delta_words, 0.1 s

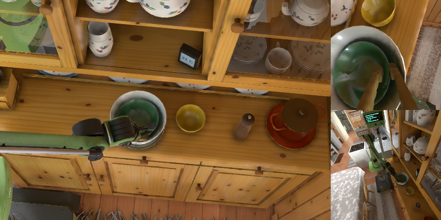R -1 1634 577, 27 92 28, 42 15 -89, 13. Camera 1727, 5 92 38, 100 -5 0

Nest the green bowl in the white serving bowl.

R up 12 near 2 tipaway 0 open 1
